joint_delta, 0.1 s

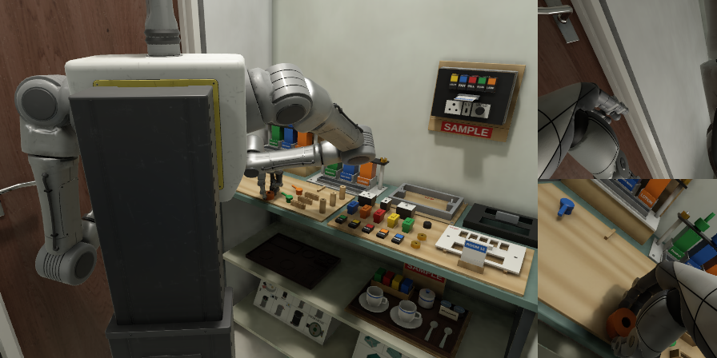R joints 41 49 -77 120 19 -100 123, 540 -230 30, -1 0 -100, 74 -68 -1, 35, tips 14 23 134, 26 74 136, 7 74 136, -11 43 71. L joints -6 9 -18 136 -129 -96 -123, 204 318 441, -28 33 90, 0 -94 35, 104, tips 9 10 133, 25 -112 135, 6 -113 135, -11 -113 131. Torso joints 801. Base. Camera -701 -161 612, 92 -5 -39, -6 -100 0

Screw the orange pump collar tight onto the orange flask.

R501499501500501499500485t500509498i499497499m500497498r500500498 B500500500
